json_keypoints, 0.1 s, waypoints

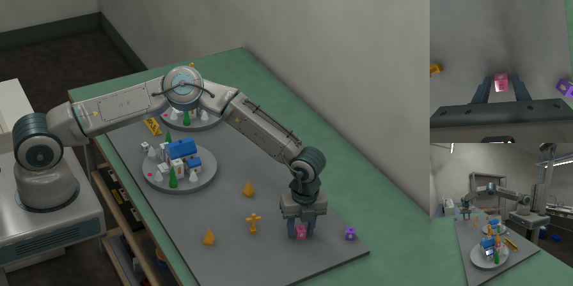R 627 -334 852, 0 0 -100, 96 -29 0, 41. Base. Camera -89 -1307 2052, 35 71 -61, 90 -44 0
{"arm": {"points": [627.6, -333.8, 971.6, 598.2, -325.3, 851.7, 656.6, -343.1, 851.6]}, "base": [0.0, 0.0, 0.000]}

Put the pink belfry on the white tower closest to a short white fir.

{"arm": {"points": [627.9, -333.2, 971.8, 617.6, -330.6, 851.8, 637.8, -336.7, 851.8]}, "base": [0.1, 0.0, 0.001]}
